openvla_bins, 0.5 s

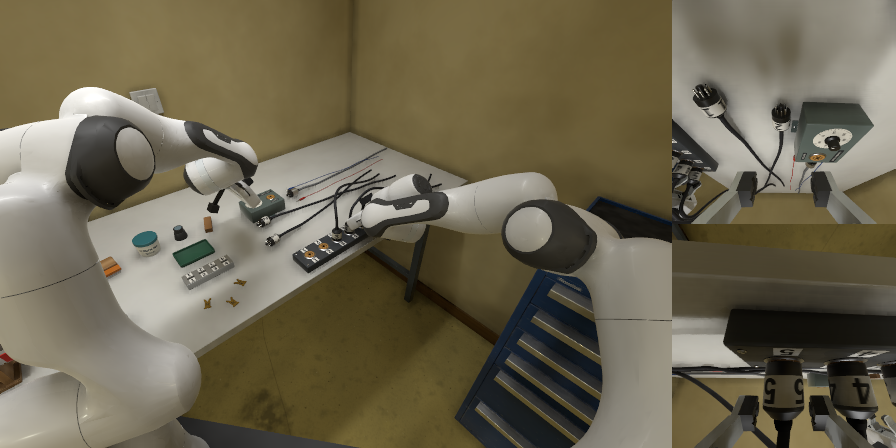R 88 -27 1051, -49 27 83, -70 44 -56, 42. L -291 -78 1019, 30 55 78, -69 -44 57, 45. Camera 1528, 0 -79 -61

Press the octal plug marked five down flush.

142 119 96 128 129 129 134 131 130 132 128 105 111 217
